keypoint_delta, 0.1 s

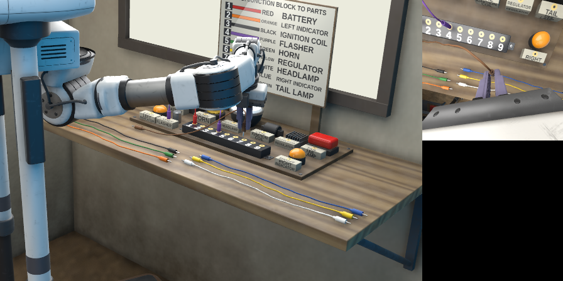R 122 601 1707, 5 97 23, 97 0 -24, 11. Base. Camera 727, 2 36 93, 100 -5 0

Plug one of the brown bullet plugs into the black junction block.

R506507499527491526505491526
